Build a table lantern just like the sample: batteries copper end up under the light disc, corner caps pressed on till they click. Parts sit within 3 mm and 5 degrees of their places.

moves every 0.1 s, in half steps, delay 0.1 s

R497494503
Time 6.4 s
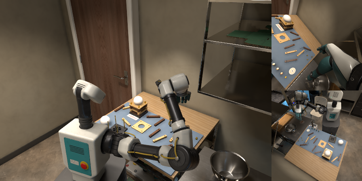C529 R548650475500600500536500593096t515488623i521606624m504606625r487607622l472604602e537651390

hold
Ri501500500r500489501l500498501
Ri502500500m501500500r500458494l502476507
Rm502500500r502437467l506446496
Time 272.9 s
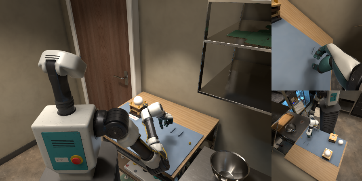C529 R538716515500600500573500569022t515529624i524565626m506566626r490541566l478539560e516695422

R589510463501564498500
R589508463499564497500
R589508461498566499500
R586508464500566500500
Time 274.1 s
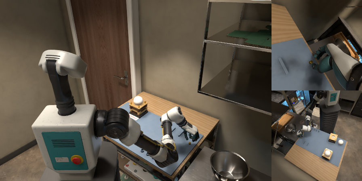C529 R576730499500600499598500480022t515529624i524565626m506566626r490541566l478539560e525688427

hold
hold
R498510499502500501500
R497522501
R498532499
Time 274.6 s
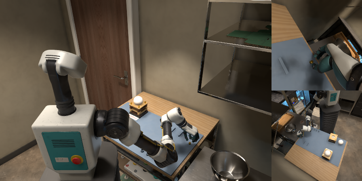C529 R576731499500600499598500481022t515529624i524565626m506566626r490541566l478539560e525688427

R497530501t500505500i500495500m500494500
R496522498
R497510501t500505500i500494500m500494500
R498502499501500498500t500504500i500494500m500494500
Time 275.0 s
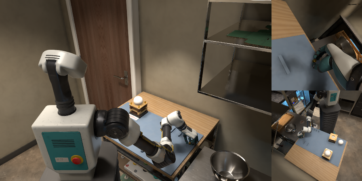C529 R576738499500600500598500481013t515533624i524561626m506561626r490541566l478539560e522690428

R498498499t500504500i500494500m500494500
Rt500505500i500494500m500494500
Rt500502499i500498499m500498499
Rt501506498i499496498m500498498l501500499
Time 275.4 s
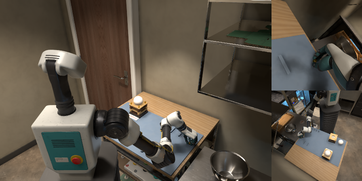C529 R576738499501600500598499481007t515534625i524556626m506556626r490541566l478539560e522690428

Rt501511496i499495497m500496497r500500497l501500497
Ri499495498
R496486500t501510497r500500497
R495464502r500500497l501500498
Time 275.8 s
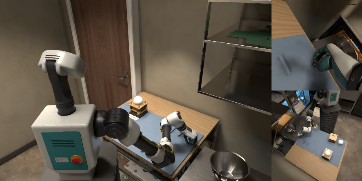C529 R576738499500600500598500481006t515535624i524556625m506555625r490541563l479539557e522690428

R479446513500494500500l501500498
R457442529500482500500
R426448548500470500500r500500497l500500498
R404454563500462500500
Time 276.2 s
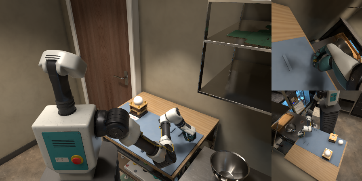C529 R573730502500600500599500485006t515535624i524556625m506555625r490540561l479539555e523690428

R392458572500460500500r500501497l500500498
R391460574500458500500
R393460575500458500500r500501498l500501498
R391460574500458500500
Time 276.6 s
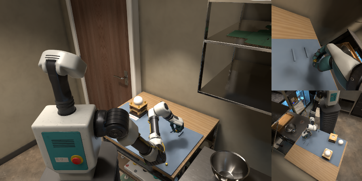C529 R551721516500600500599500515006t515535624i524556625m506555625r490541558l479540553e507697438

R391462574502458501500
R392462572502458501500m500497499r500501499l500501499
R394460571500458500500
R395460569500460500500
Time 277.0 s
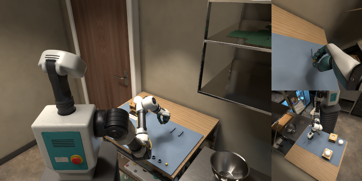C529 R533715529500600500592500539006t515535624i524556625m506555625r490542557l478541552e494698447

R409466558500464500500
R430474544502474501500
R458484525502484501500
R480490511
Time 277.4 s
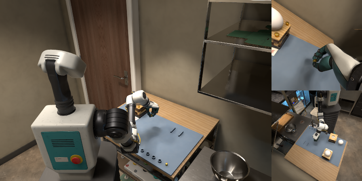C529 R515709541500600500580500560006t515535624i524556625m506555625r490542556l478541551e480696456

hold
Rt503509497r499501500l500501500
hold
hold
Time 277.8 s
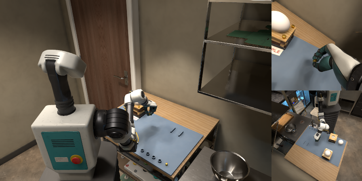C529 R513708543500600501578500562006t515535624i524556625m507555625r490542556l478541551e479695457

B500505497
B499513493
B498522488
B498530484
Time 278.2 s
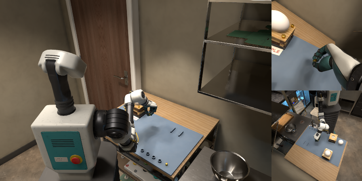C529 R513709542500600501579500561006t516535624i525556626m506555625r490543556l478542551e476695457

B498539479
B498546475
B498552471
B497557468
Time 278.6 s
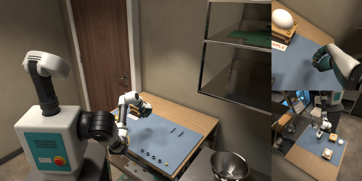C529 R502708536500600501583500556005t516535624i525556626m506555625r490543556l478542551e458695452

B497561466
B497563466
B497564465
Rt501509498i498494498 B497563465
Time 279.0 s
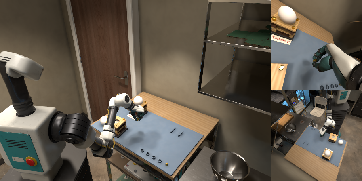C529 R490708528500600501588500548005t516535624i525556626m506555625r490543556l478542551e442695450

B498561466
B498558468
B497554471
B497547474
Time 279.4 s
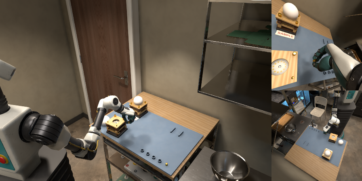C529 R474708521500600501592500538006t515535624i524556626m506555625r490543556l478542551e415695447

B498541477
B498533482
B499525487
B499515492
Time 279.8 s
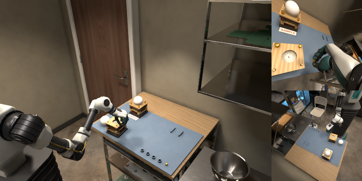C529 R465708518500600501595499533006t515535624i524556626m506555625r490543556l478542551e405695448

hold
hold
hold
R490490507500488500500 B500500500
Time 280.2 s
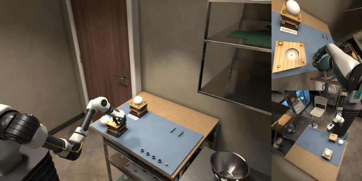C529 R463709517500600501595500531006t515535624i524556626m506555625r490543556l478542551e402695448

R475482517500476500500
R460476531500460500500
R461482533500454500500
R473506525500464500500
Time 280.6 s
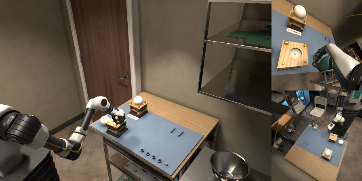C529 R459706521500600500588500548006t515535624i524556626m506555625r490543556l478542551e400695449

R486530511
R495530502
R496512498
hold
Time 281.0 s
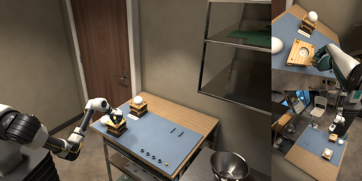C529 R457711524500600500581500558006t515535624i524556626m506555625r490543556l478542551e399696448

hold
hold
R498498499
R498504499
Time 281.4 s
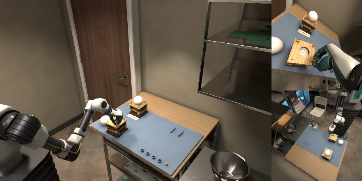C529 R456711524500600500582500558006t515535624i524556626m506555625r490543556l478542551e398696448

R496506500
R494508499
R494506499499500497500
R496506498
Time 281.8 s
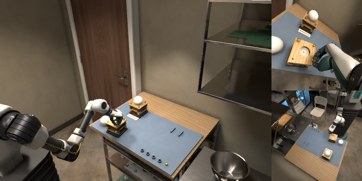C529 R456713524500600500582500558006t515535624i524556626m506555625r490543556l478542551e398697447

R498504499
R498504499
R498504499
R496504498t500509497
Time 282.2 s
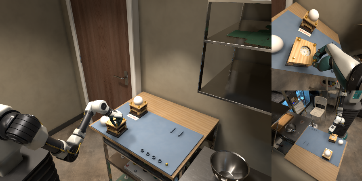C529 R456714524501600500582500558006t515535624i524556626m506555625r490543556l478542551e397697447

R496504498
R498504499
R499504497
R498496499
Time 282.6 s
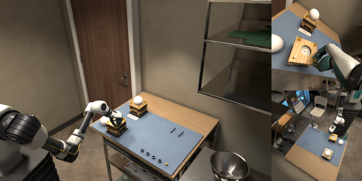C529 R456715524501600500582499558005t515535624i524556625m506555625r490543556l478542551e397697447

hold
R498496499
hold
hold
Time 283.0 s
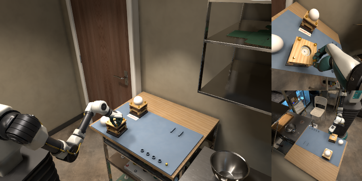C529 R456715524501600500582500558005t514535624i524556625m507555625r490543556l478542551e397697447

hold
Rt501505499i499497499m500498499
R497496497t500501500i500499500m500499500
Rt500498500i500502500m500502500
Rt500497500i500504500m500504500
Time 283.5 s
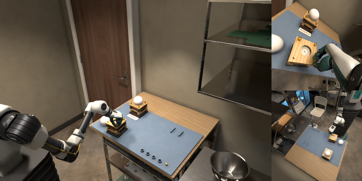C529 R456715524501600500582500558007t514534624i524557626m507556626r490543556l478542551e397697447

Rt500497500
hold
Rt501500500i500502500m500503500r500499501l500499501
Rr500500503l500500503
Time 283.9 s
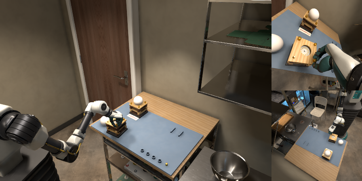C529 R456715524501600500582500558014t514532624i524560626m507560626r490543556l478542551e397697447

R497494501r500499504l500499504
R497492501r501497505l501498505
R498490499r500498506
R496490498
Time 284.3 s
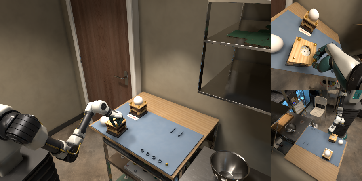C529 R456714524501600500582500558015t515532624i524561626m507562626r490540561l478540556e397697447

R496488498r500501503l500500502
R496486498r500500502
R498486499t500505500i500494500m500494500l501499502
R498486499
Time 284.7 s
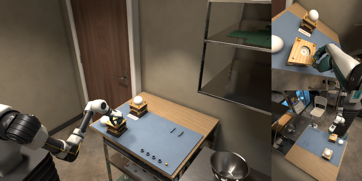C529 R456712524501600500582500558013t515533624i524560626m507561626r490540566l478539559e397697448

R498488499t500505500i500494500m500494500
Rt500505500i500493500m500494500
Rt500504500m500494500
R498500499t500505500
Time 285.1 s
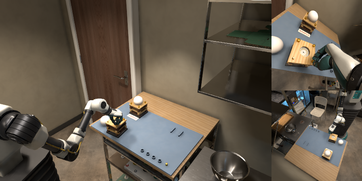C529 R456711524501600500582500558000t515539625i524553626m507553626r490540566l479539559e398696448

R496506498t500502499i499497499m500497499
R496510498t500507498i499496498m499496498r500500499l500501499
R496512498t501511496i498495498m499494497r500500497l500501498
R496514498t502521491i497490495m499490494l501500497
